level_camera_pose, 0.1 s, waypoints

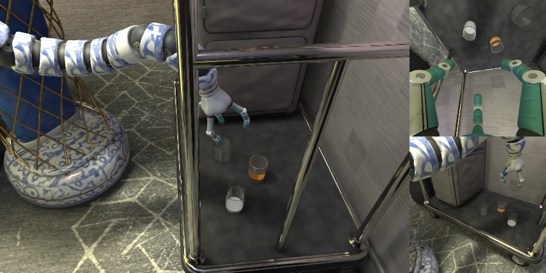R 74 698 745, 39 92 -4, 56 -21 80, 94, tips 0 -55 147, 47 28 147, -47 28 147. Camera 1307, 0 70 71, 100 0 0
R518674436539592496556479580094t500500500i500500500m500500500

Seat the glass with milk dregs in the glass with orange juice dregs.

R527673427536593497556481581094
